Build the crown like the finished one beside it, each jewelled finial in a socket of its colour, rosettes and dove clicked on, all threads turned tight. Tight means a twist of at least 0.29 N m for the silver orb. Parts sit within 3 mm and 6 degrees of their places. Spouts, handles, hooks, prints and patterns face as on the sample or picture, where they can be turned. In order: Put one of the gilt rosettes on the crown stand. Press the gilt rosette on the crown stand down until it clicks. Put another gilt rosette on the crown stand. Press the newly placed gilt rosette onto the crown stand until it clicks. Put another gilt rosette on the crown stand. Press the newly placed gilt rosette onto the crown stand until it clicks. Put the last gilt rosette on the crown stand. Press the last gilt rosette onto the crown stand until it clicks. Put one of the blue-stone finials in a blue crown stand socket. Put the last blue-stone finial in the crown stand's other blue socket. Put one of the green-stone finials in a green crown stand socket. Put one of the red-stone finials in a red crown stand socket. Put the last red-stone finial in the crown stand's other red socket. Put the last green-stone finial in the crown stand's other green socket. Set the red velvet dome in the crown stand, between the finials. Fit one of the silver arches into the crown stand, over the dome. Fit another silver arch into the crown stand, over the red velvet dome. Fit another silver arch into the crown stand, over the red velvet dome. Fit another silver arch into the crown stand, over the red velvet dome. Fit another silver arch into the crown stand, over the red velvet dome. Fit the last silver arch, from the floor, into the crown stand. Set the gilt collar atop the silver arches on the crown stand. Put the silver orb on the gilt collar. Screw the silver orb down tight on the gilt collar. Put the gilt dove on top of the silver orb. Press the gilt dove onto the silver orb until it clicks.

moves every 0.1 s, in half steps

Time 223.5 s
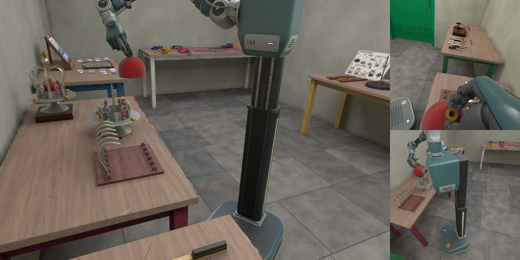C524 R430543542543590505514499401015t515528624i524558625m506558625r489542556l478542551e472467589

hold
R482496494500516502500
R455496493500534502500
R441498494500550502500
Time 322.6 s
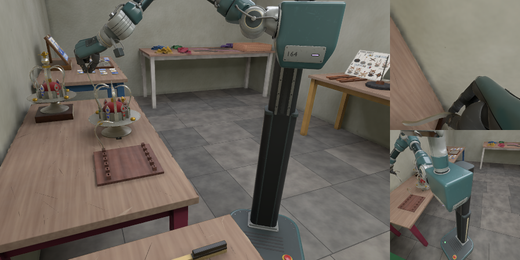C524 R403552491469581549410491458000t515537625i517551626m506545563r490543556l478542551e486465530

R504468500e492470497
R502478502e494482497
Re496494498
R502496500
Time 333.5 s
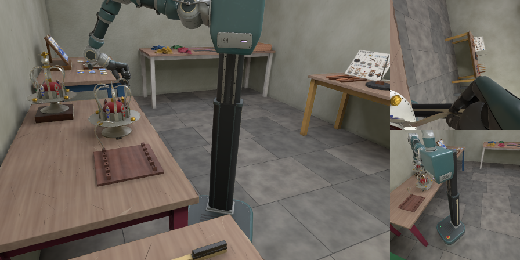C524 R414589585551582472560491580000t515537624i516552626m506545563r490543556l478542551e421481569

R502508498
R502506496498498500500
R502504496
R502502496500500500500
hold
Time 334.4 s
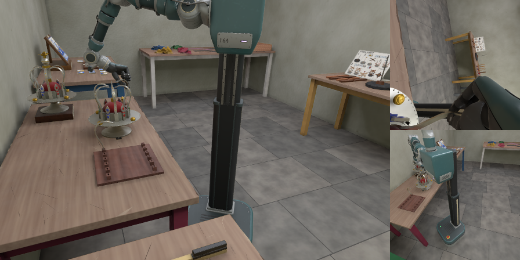C524 R414593584551581472559491580000t515540623i516552626m506545564r490543557l478542552e420484568

R500512498m500500499r500500499
R500512498i510459472l500500499
R500516496t509539475i510456470
R498518496t510536476i511454468m500500499
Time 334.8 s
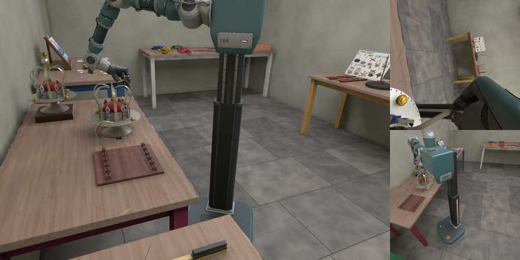C524 R414595584551581472559490580000t511546621i516557627m506545563r490543556l478542551e419487567

R499520494t511534478i511452467
R499518494
Rt510533479i511453469
hold
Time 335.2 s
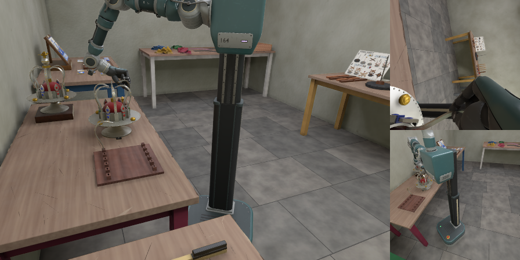C524 R414597584552581471559490580000t508547620i516556626m506545563r490543556l478542551e419489566

hold
R502488496
R506472497t513527485i508460476r499500499
R508462501t512520491i507466483
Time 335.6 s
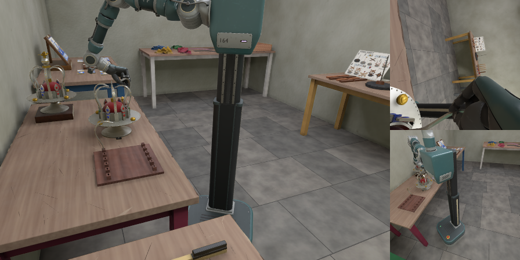C524 R414593584551581472559490580000t508547620i517554626m506545563r490543556l478542551e420486567

R508462501t511514494i504473488
R506476499t512513495i503479491
Rt510511497i502485494
R500498498t508502500i500501500
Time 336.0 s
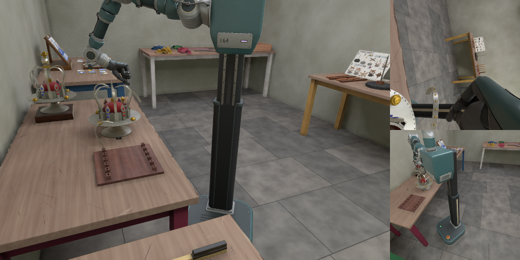C524 R414589584551581472559491580000t509551619i519537620m506545563r489543556l478542551e421481569

Rt507501501i500501501
Rt507497503i499506503m500499502r500500502l501500501
R504500498t507503501i500501501m500500501r500500501
Rt506495503i498508503m500499503r500499503l501499503
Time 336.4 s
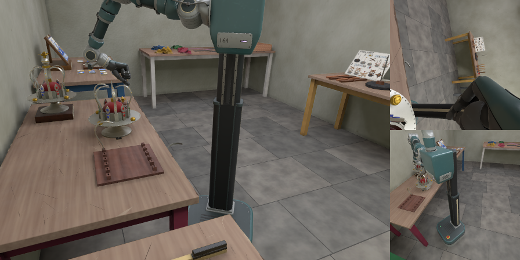C524 R414589584551581472559491580000t509550621i519540622m506545564r489543557l478541551e421481569

Rt507492504i498511504m500499505r500498504l501498504
Rm500499507r500498506l501498505
Ri498509503m500499507r500499505l500499505
Rt507494502i499509503m500500505r500499504
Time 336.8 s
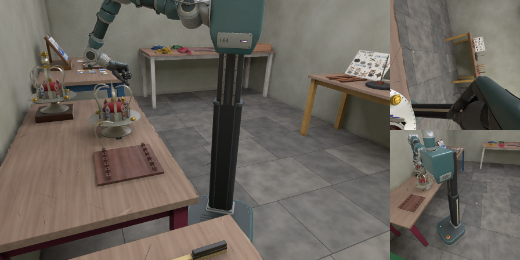C524 R414589584551581472559491580000t508548622i518542622m506543571r490541563l478539558e421481569

Rm500500503l500500502
Rt506499501i500505502m500500501r501500500l501500500
Ri500505502m500500498r500501498l501500498
Ri501505502m500500497
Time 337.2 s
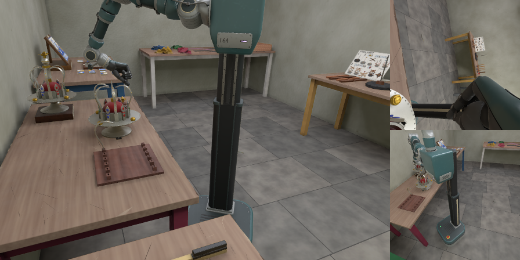C524 R414589584551581472559491580000t508549621i519542622m506544572r490541563l479539557e421481569

Rt505498501m500500497r500500497l500501498
Rm500500497r500500498l500501498
hold
Rt504497501
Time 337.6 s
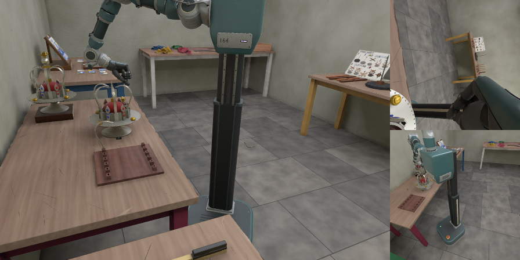C524 R414589584551581472559491580000t509550621i520542622m506544569r490541561l479540555e421481569

R500500498502502496500i501505502
R496504498510504487500t503497501
R491510495515506478500
R489512493515508474500i501505503
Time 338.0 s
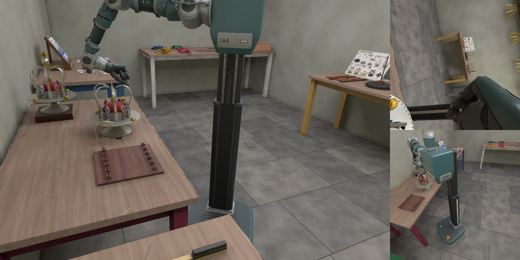C524 R413590584558578475560480578000t509549621i520542622m506544569r490541561l479540555e418489565

R491510493515508478500
R497504496508504487500i501504502
hold
hold
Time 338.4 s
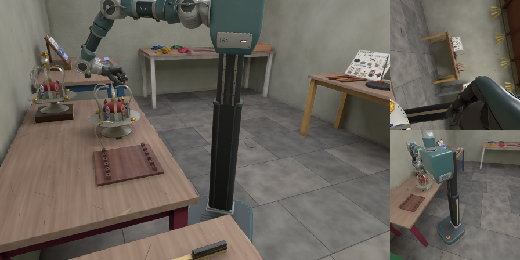C524 R412592584565572478560469574000t509549621i521544623m506544569r490541561l479540555e416498560

Rt502495502i501505502m500500501r500500501l500500501
R502500498m500500502r500500502l500499502
Rm500500503
Ri500503501r500500502l501500502
Rl501500501
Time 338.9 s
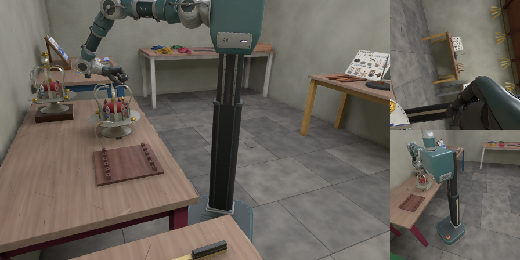C524 R412592583565572478560469574000t509547622i521547625m506544571r490541564l479539558e416498560

Rm500500501
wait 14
R504498500502500502500
R506500501
hold
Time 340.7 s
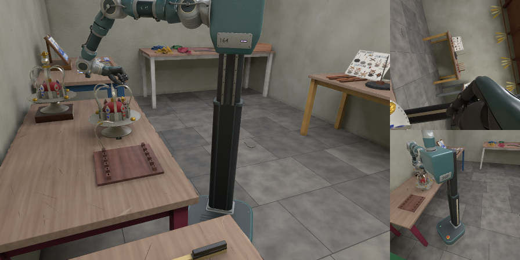C524 R412592584565573478560469574000t509547622i521547625m506544572r490541564l479539558e416497561

R504504498
R502504498
R502504498
R502504498
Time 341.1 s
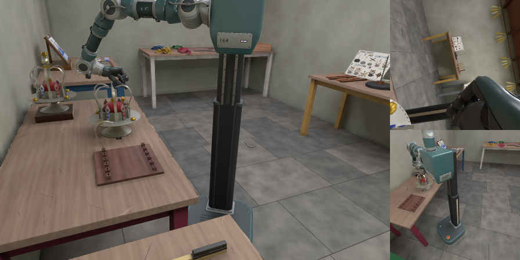C524 R412593584565573478560469574000t509547622i521547625m506544572r490541564l479539558e416498560

R502504498
hold
hold
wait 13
R504504498
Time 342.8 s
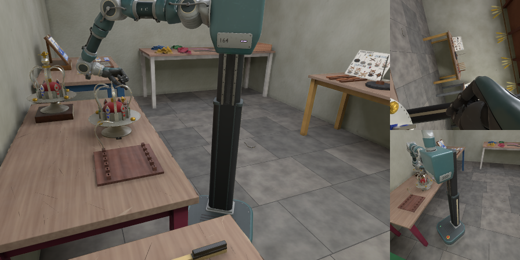C524 R412594584565573478560469574000t509547622i521547625m506544572r490541564l479539558e416499560

R502510498
R502514498i501503501
R502514498
R502512496t501497501r500500501
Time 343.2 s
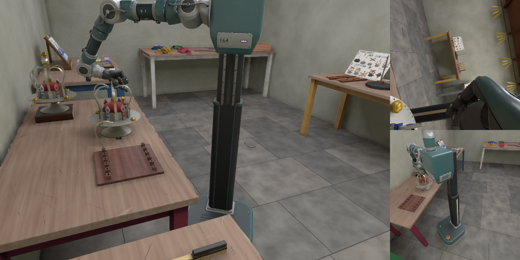C524 R412597584565573478560469574000t509546622i522548625m506544572r490541564l479539558e415502558

R502512496i500503501m500500501l500500501
R502512498
R502510498t502499500i500501500
R502506498t503517493i502481492m500500499r500500499l500500499
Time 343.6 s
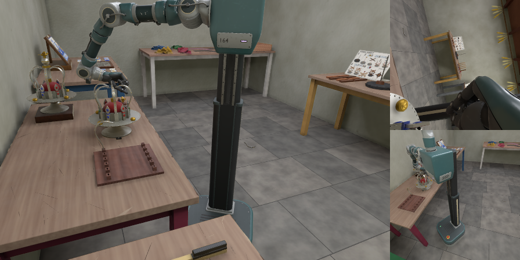C524 R412600583565573478560469574000t510544622i522550625m506544573r490541565l479539559e415505557

Rt505532482i506467481m500500497r500500497l500500497
Rt507535478i511464476l501500497
Rt504504499i504502501m500500497r500500497l501501497
Rt504501500i501502501m500500497r500500497l501501498
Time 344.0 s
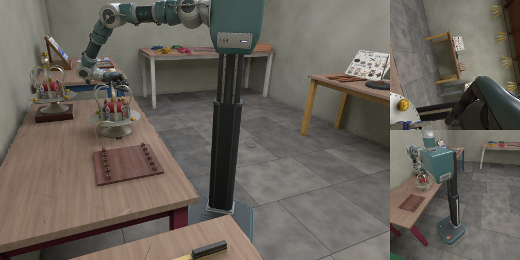C524 R412600583565573478560469574000t507557616i519529616m506546570r490541562l479540556e415506556

Rt503495502i504513507m500500497l500501498
Rt503489504i504517508m500500497r500500497l500500498
Rt503489504m500500497r500501498l500501498
Rm500498499l500500499
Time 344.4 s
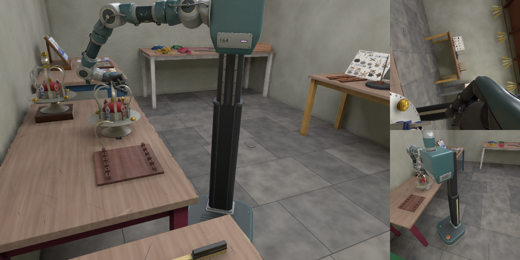C524 R412600583565573478560469574000t509547620i522547625m506546567r490541558l479541553e415506556

R504492498t502508496i502491496r500501501l500500501
R504476500t504522489i503477488m500498499r499500501l500500501
R506464501t504518492i500483492m500500498r499501499l500501499
R506460501t503506498i500494497m500500497r500501497l500501498
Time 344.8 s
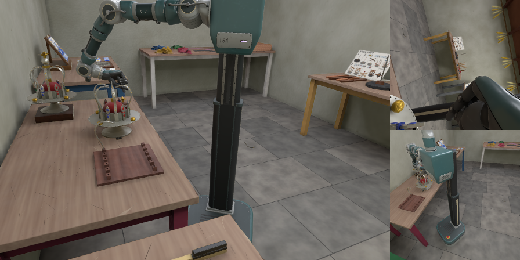C524 R412596583565573478560469574000t509555616i519537620m506545566r490542559l478541553e416501559

R506468501t503496503i503504502m500500497
R504484500t503491506i503510504m500500497r500501498l500501498
Ri503509503m500500499r499500500l501500500
Rt502493504i501509503m500499503r500499503l501499502
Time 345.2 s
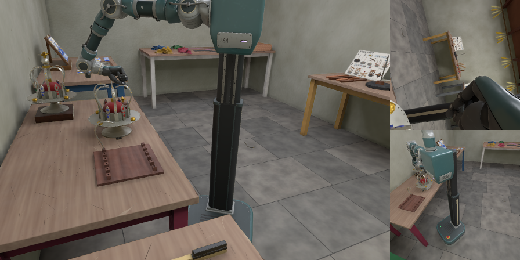C524 R412592584564573478560469574000t509548621i521545623m506545563r490543556l478542551e416497560

Rt502497501i501503501l501498503
Rm500499503r500499503l500499503
Rm500500502
R502500498498500500500i500501500
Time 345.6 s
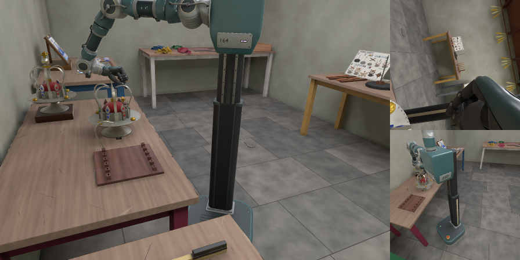C524 R412592584565573478560469574000t510547622i522546624m506544567r490541560l478540554e416497560

R502502498m500500501
R502504498
R502504498i500502501
R502504498
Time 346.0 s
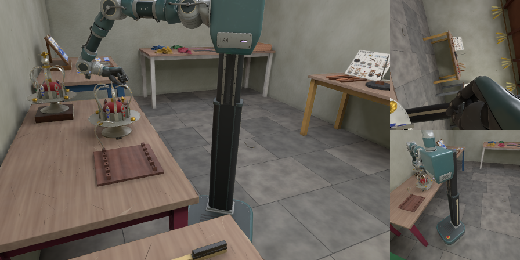C524 R412593584565573478560470574000t510547622i522547624m506544568r490541560l478540555e416499560

R502504500
R502504500
hold
R504498498
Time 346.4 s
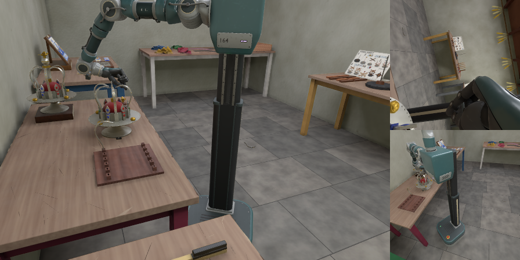C524 R412594584565573477560470574000t510547622i522547624m506544568r490541560l478540555e416500559

hold
hold
R494488501t501498502i500502501r500500501
R483474504t501492502i499507502m500500503r500500502l501500502
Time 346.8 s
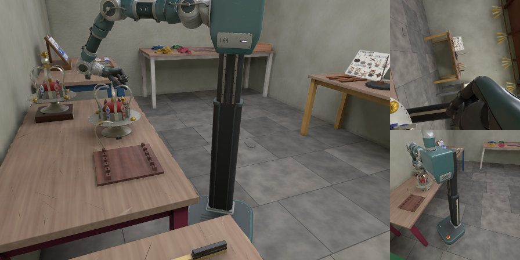C524 R412594584565573477560470574000t510547622i522547624m506544568r490541560l478540555e416499560

R480458500500498500500t502485502i499514502m500500505l500500502
R483446492500494500500t502483501i499516501m500500505r500500502
R488436478500486500500t501489501i498511500r500500502l500500502
R492432463500476502500t501495501m500500502r500500502e515450530
